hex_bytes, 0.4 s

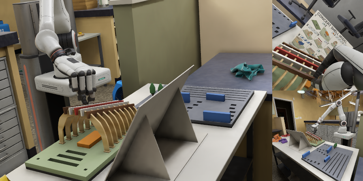R -230 426 1237, 7 98 -20, 83 -17 -54, 0, tips 22 55 176, 23 77 178, 9 65 89, -15 61 79, -31 59 72. Base. Camera 575, -3 31 95, 100 10 0

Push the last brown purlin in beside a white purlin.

8117FD823800800800FF8800800800800800800800800800800800800800800800800800800
